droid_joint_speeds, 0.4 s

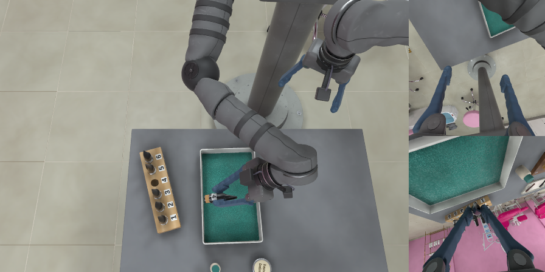R joints 61 14 -61 73 122 163 51, 653 -237 108, 21 -65 -73, 98 8 20, 21. L joints 112 14 -96 105 -101 101 -149, 415 -35 276, 0 0 -100, -45 -89 0, 124. Camera 793 -268 968, -34 -2 -94, -6 100 0

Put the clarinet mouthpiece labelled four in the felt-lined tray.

[-0.05, -0.27, -0.26, -0.36, -0.04, -0.33, -0.13, 0.90, 0.00, 0.00, 0.00, 0.00, 0.00, 0.00, 0.00, 0.00]
